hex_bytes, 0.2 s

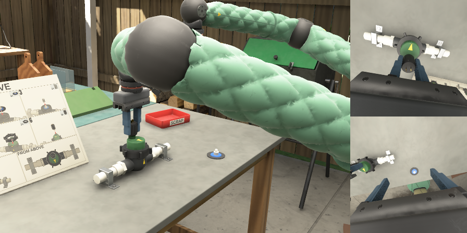R 63 243 1249, 0 100 0, 61 0 79, 110. L -117 382 1082, 0 100 0, -60 0 -80, 30. Camera 511, 1 30 95, 100 -3 0

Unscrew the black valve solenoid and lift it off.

8008008008008008000008057FF7F480080057CDAF
